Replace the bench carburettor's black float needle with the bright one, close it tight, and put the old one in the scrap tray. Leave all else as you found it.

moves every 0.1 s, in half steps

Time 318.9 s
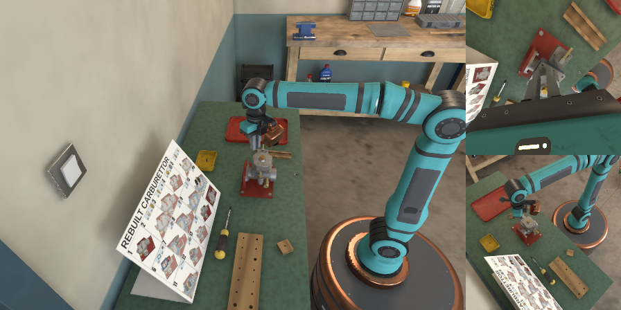C542 R516684464500600499580500561013

hold
hold
hold
hold
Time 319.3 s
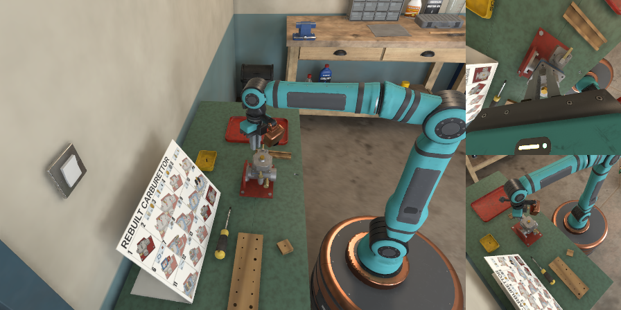C542 R516684464500600499580500561013

hold
hold
hold
hold
hold
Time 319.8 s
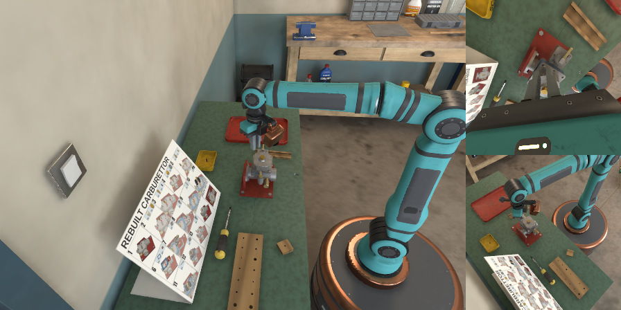C542 R516684464500600499580500561013

hold
hold
hold
hold
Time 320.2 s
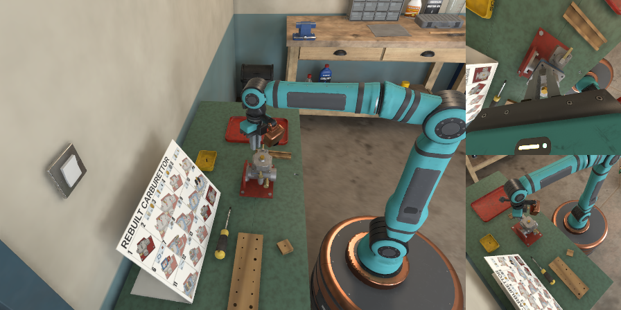C542 R516684464500600499580500561013

hold
hold
hold
hold
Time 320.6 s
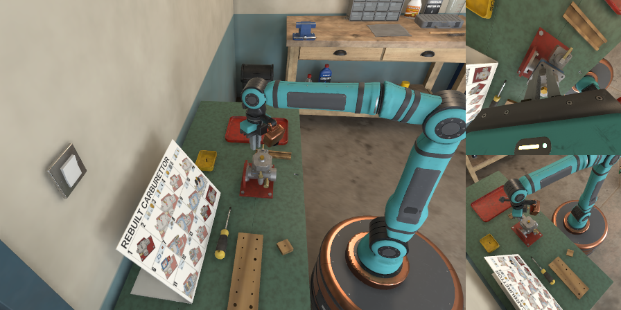C542 R516684464500600499580500561013

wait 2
R498506498516500496500
R496516496528500495500
R494524497528500495500
R498524500
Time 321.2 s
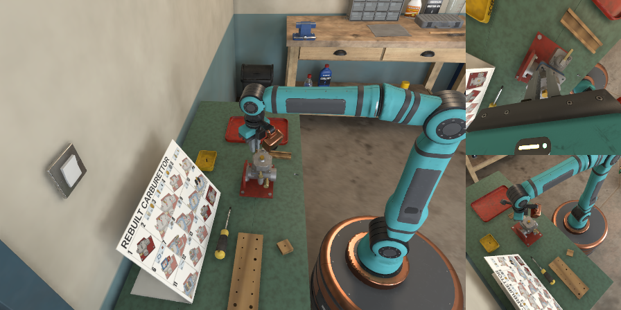C542 R515687463502599511579491560013

R502524504
R504526504
R502522504
R502520502
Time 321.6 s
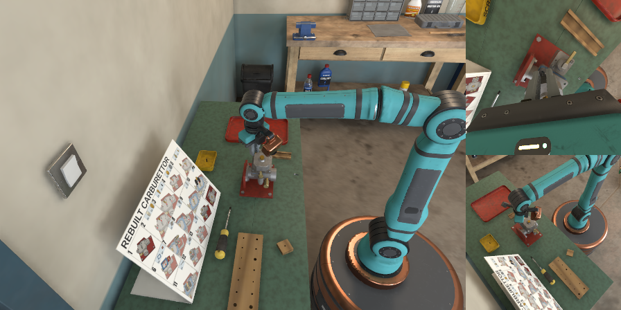C542 R515691464503599513580490560013

R504514500
R504510498
R504506498
R504504500
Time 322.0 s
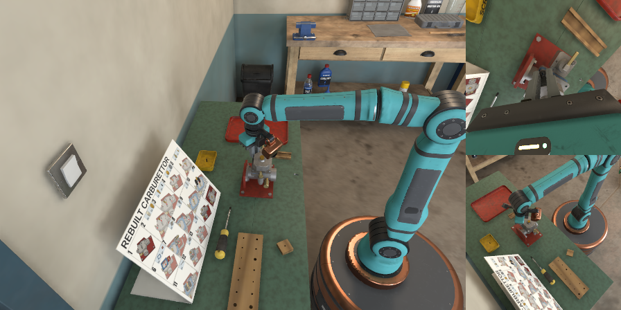C542 R516694464503599513580490560013

hold
R502500500
R502500500
hold
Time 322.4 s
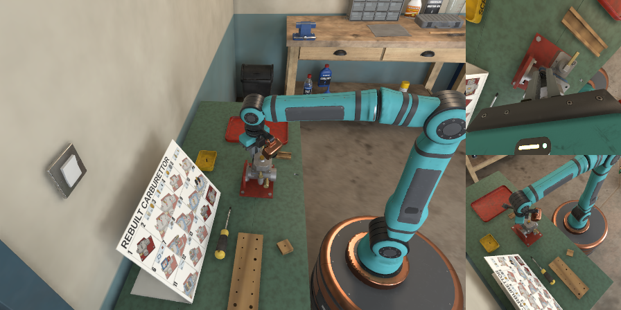C542 R516695464503599513579490560013

hold
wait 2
R502500500500498500497
hold
hold
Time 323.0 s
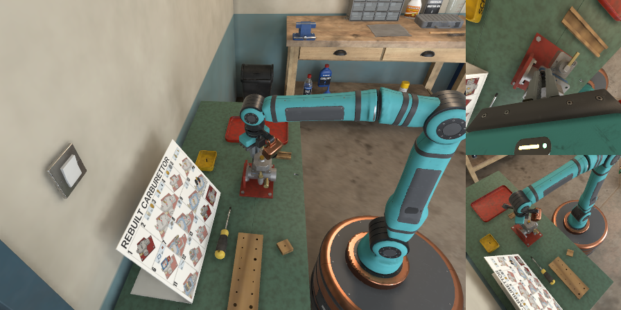C542 R516695464503599513579490560010

R502500500500500500497
hold
hold
hold
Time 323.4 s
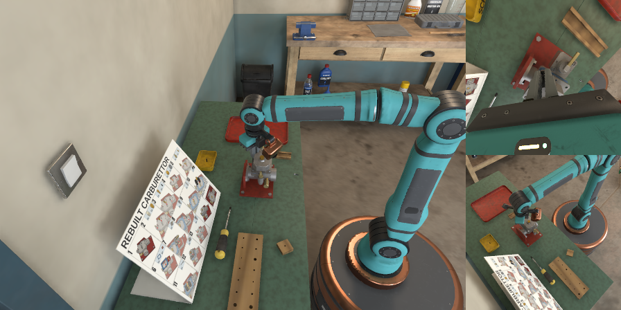C542 R516695464503599513579490560008

hold
hold
hold
R502502500
R502502500498500500500
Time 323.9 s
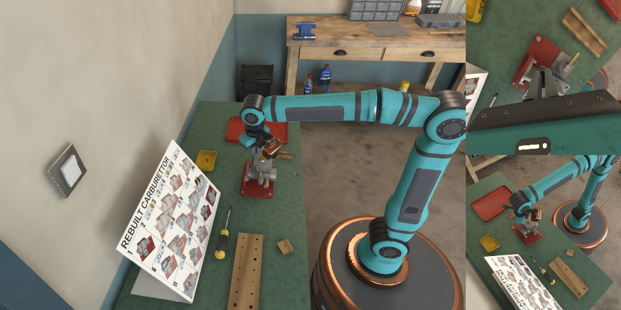C542 R516695464503599513579490560008

R502504500
R502506500496500500500
hold
R502508500
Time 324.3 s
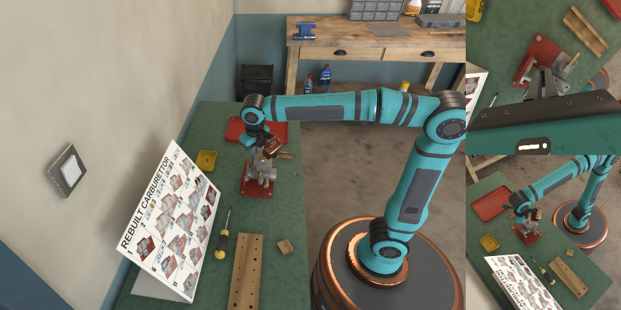C542 R516695464502599512579491561008

R500510500498500500500
R500510500496500500500
R502512502
hold
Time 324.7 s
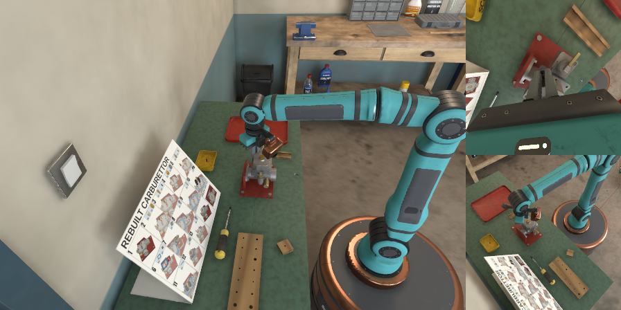C542 R516695464502600510579492561008

R502512500498500500500
hold
hold
hold
hold
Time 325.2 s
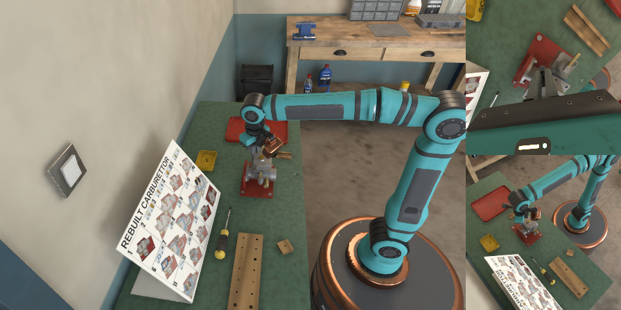C542 R516695464502600509579493561008

hold
R502514500
R502516500
hold
R502518500
R502520500
hold
R502522500
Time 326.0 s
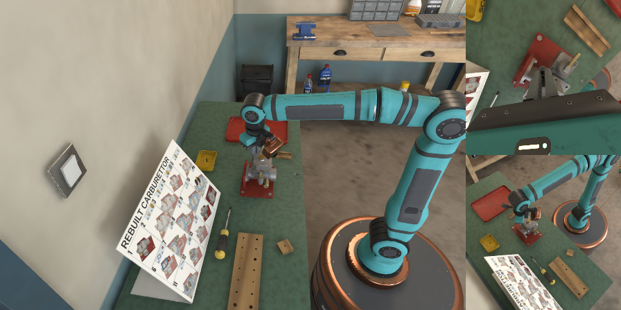C542 R516695464501600509579493561008

R502524500
hold
hold
hold
R502520500
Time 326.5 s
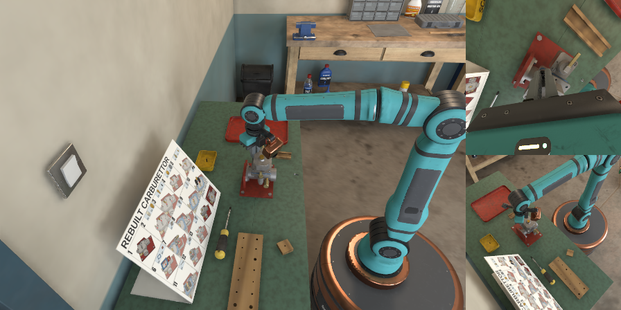C542 R516695464501600509579493561008

R502518500
R502514500
R502510500
R502508500502500500500
R502504500504500500500
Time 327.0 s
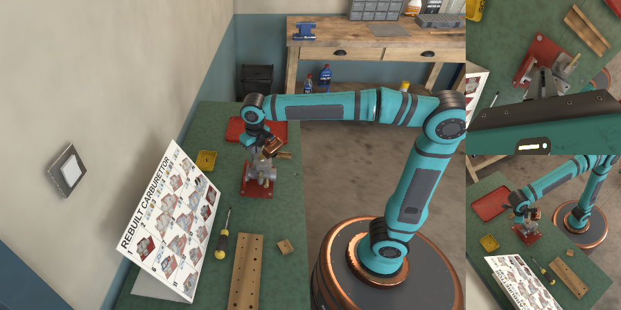C542 R516695464502600510579493561008

R502502500506500499500
R502500500
R502498498504500500500
R502496498504500500506
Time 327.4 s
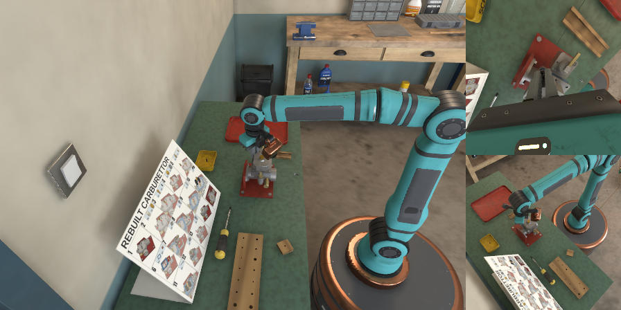C542 R516695464502599512579491560010

hold
hold
hold
hold
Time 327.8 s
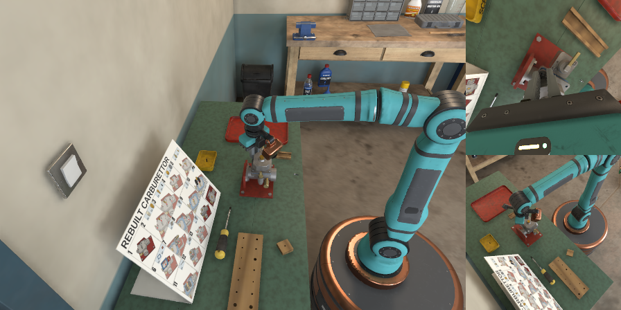C542 R516695464502599513579490560014

hold
hold
hold
R502496500
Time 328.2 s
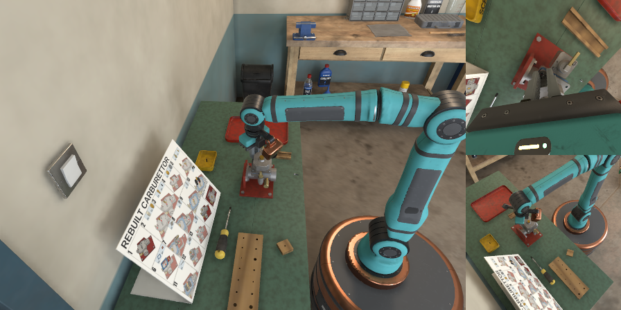C542 R516695464502599513579490560014

R502494502
R500486502
R500474500
R498462496498500502500
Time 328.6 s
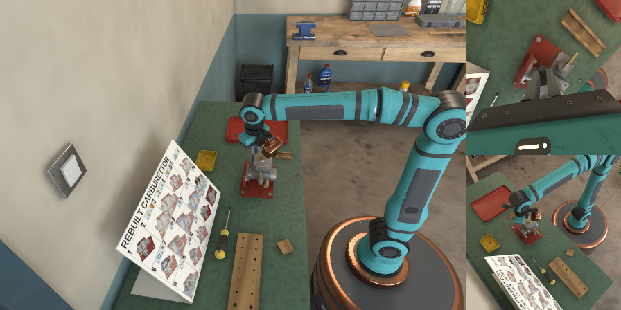C542 R515692464502599513579490560014

R497452492493500509500
R495450490488498515500
R497462492488498515500
R500478496
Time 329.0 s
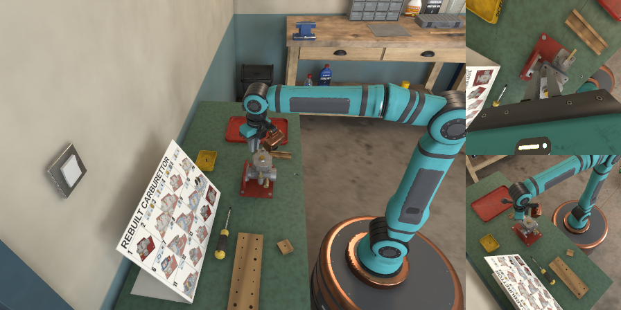C542 R515685463495600507579499561014

hold
hold
R502498500
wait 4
R499472494500508500500
R496450484498520498500
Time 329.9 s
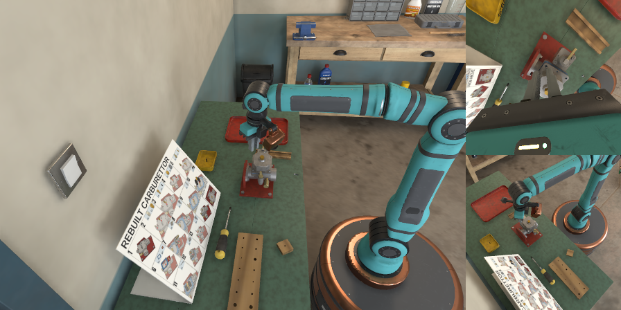C542 R514684463495600507579500561014

R488452459494554497500
R481476434487586495538
R473500414483610496500
R470508407479620496500
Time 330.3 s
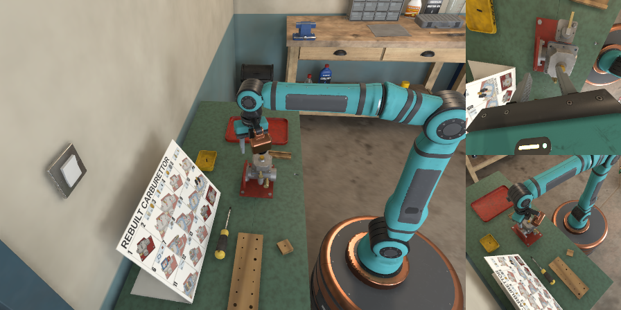C542 R511679451499600501599501513052

R470510405480622500500
R470510405480624504500
R470510405481624508500
R470510409483620512500
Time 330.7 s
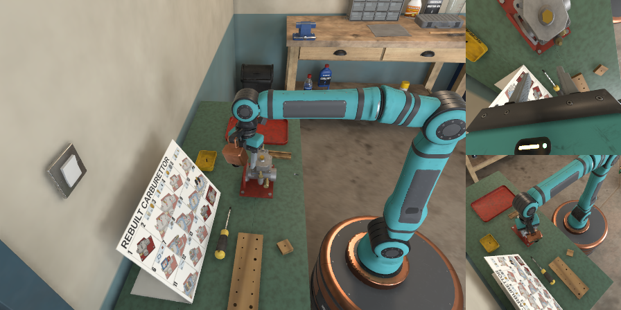C542 R505681435494600492582500442052

R470510411486618516500
R471512415488612517500
R471514419492608517500
R474516422494604517500
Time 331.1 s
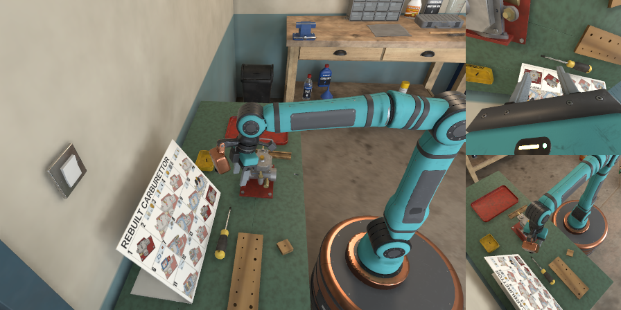C542 R499683420480598495528500404052

R474518426498600516500
R476520428500598518500
R476520430502596518500
R476522430504594516500
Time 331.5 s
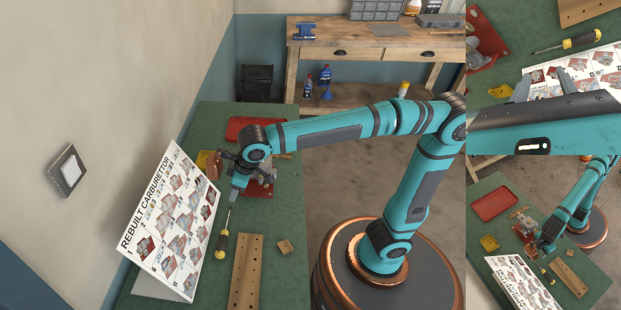C542 R495687409472596507476501403052

R477522432505594513500
R479524432507594513500
R479524432511598513500
R478524428513602511500
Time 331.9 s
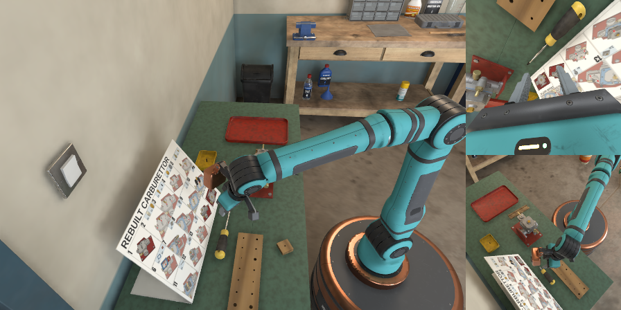C542 R491692396476592530422500437052

R476526424515606508500
R475534418517614506500
R477542418517614504500
R483550437514588501500
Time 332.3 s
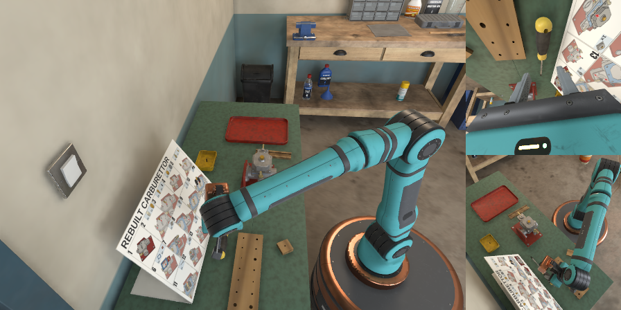C542 R486698381499588548400499499052

R492550465508552499500
R501534490
R504514500
hold
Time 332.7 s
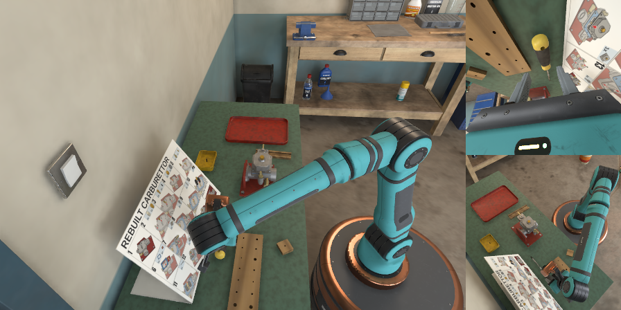C542 R485704378507587549401500514052

hold
hold
hold
hold
R502496502
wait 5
R502508500484502502500
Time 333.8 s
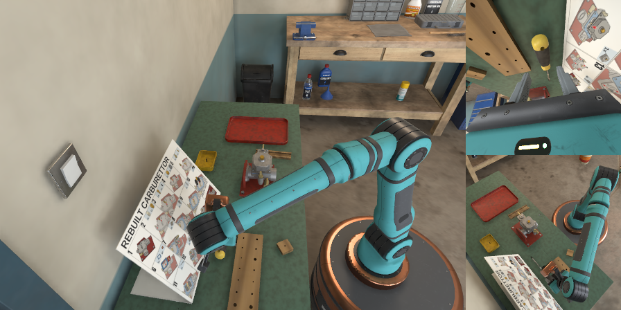C542 R485704379507587549401500513052

R500520498466502506500
R498534496449502508500
R495540494439502511500
R495544492437502511500
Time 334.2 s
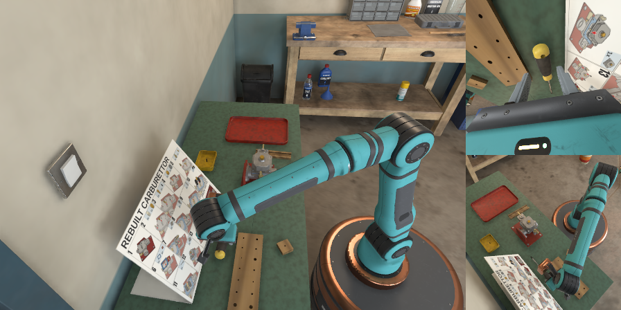C542 R485710378504596526401500515052

R495546494443502510500
R500546496462502506500
R500542498480502504500
R502528498
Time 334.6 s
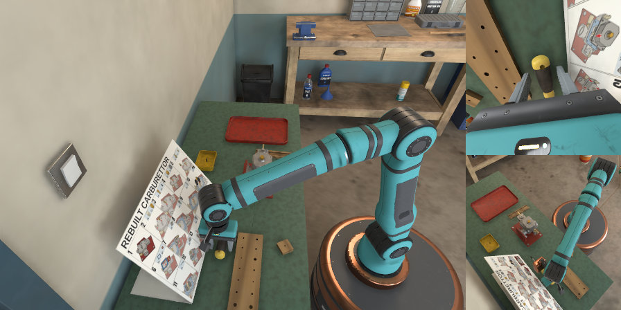C542 R484717377500600501401500516052

R502512500498500500460
R504500500500500500460
R502496502500500500460
R502496502500500500490
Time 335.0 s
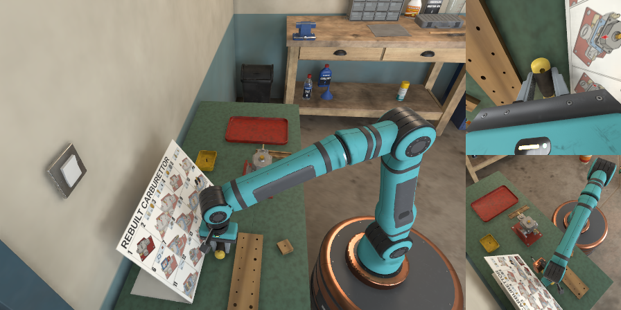C542 R484720377500600500401500516032

R502496502500500500490
R502496500500500500490
hold
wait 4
R502470502
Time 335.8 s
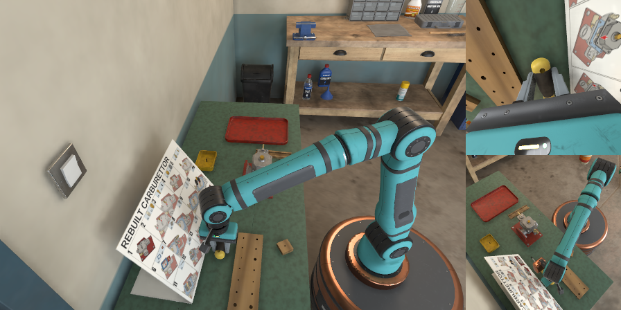C542 R484720377500600499401500516032

R506440501500496500500
R528410495500482502500
R555404488500462502500
R598430473500428500500
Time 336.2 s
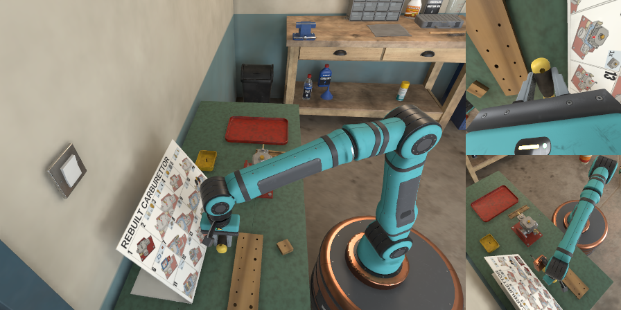C542 R487708376500600499400500507032

R629462464500396500500
R630492460500372500500
R615498462500362500500
R589500464500360500500
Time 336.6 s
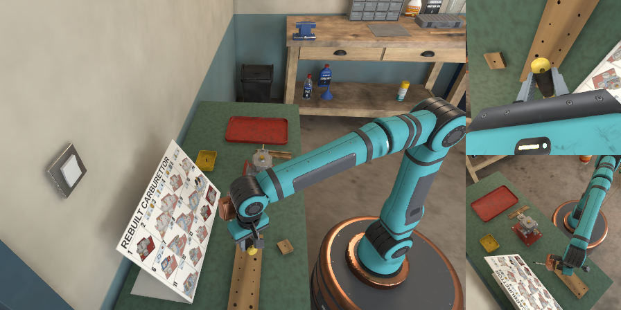C542 R508704369500600500419500441032

R575500466500358500500
R569500467500358500500
R567498467500358500500
R565498467500358500500
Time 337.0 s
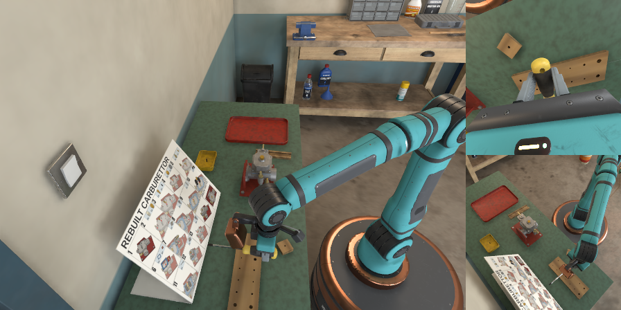C542 R519704364500600500481500402032

R565498467498358500500
R565498467498358500500
R563502467498364500500
R554520474500386500500
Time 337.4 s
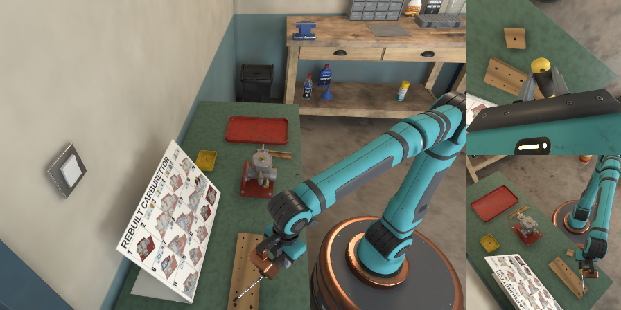C542 R531705357500600500570500428032

R540544480500414500500
R523564489500450500500
R512570495
R504558500
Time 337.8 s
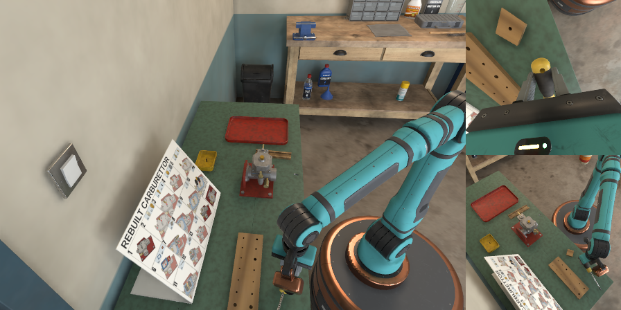C542 R536714355500600500592500461032

R504538502
R502516502498500500500
R502504502498500500520
hold
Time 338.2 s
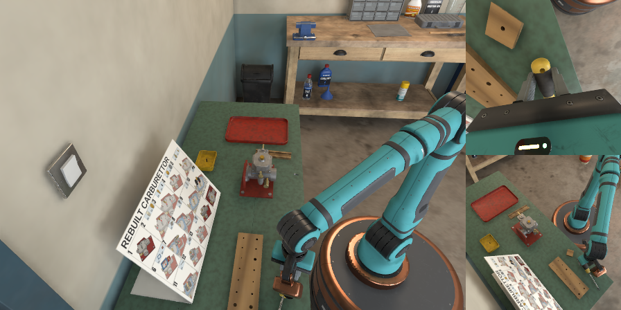C542 R537720355500600500592500461038

R502496500500500500500
hold
hold
hold
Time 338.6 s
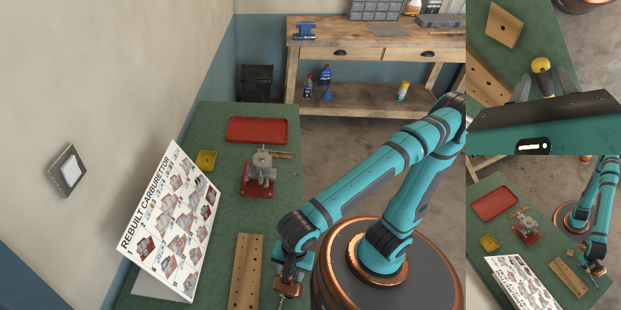C542 R537720355500600500592500461052

hold
R502476502
R502454500496500502500
R502430498481500508500
R499422494461500516500
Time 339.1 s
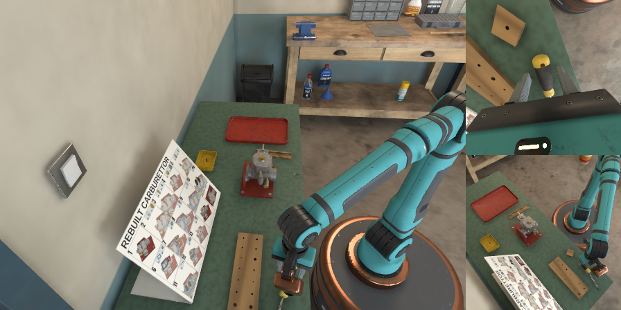C542 R536714354499600497592500461052

R497424490440500524500
R497434488425500532500
R497450486419500535500
R497468488421500535500
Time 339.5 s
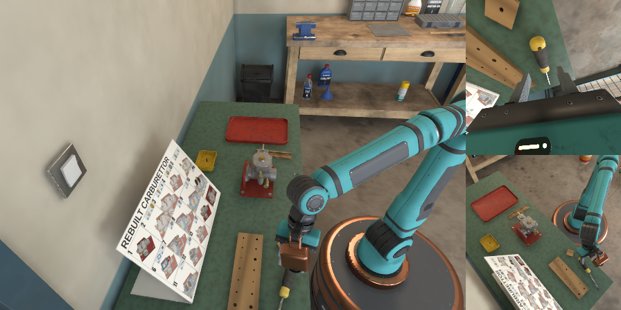C542 R536702352483589458592499462052

R495496492440502526500
R498518498460502518500
R500522500
hold
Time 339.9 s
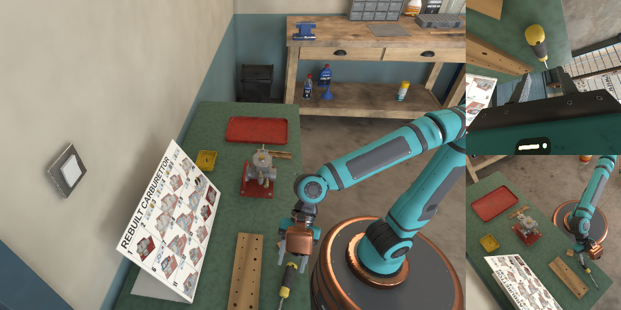C542 R535703351473571435592500461052

hold
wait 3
R502498498
hold
hold
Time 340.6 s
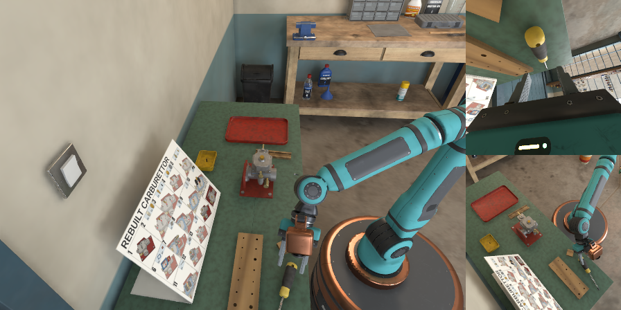C542 R535704351473571435592500461052

hold
R502498500
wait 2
R504520504
R507540507
R507562511
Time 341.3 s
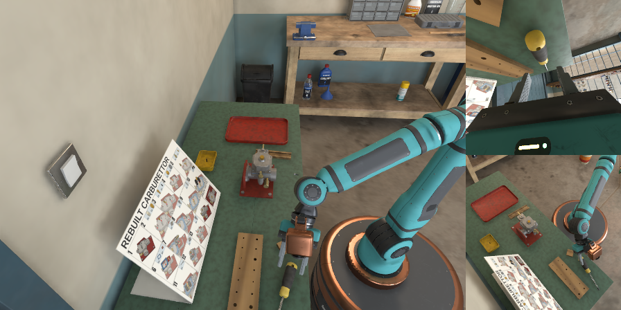C542 R535707352473571435592500461052

R507568511
R505560508
R502548504
R502526502
